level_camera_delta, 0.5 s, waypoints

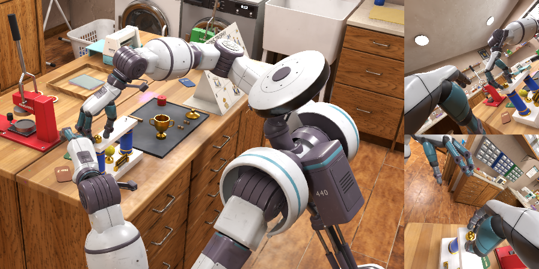R -257 900 1486, -1 100 2, -84 0 -54, 31, tips 21 33 153, 34 84 154, 9 84 155. L -285 858 1271, -38 66 65, 33 75 -57, 119, tips 21 14 152, 30 -130 154, 6 -130 154. Base. Camera 1081, 4 51 86, 100 -8 0

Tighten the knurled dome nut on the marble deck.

R499501500498406498499t500500500i500500500m500500500 L500500500i500500500m500500500 B500500500
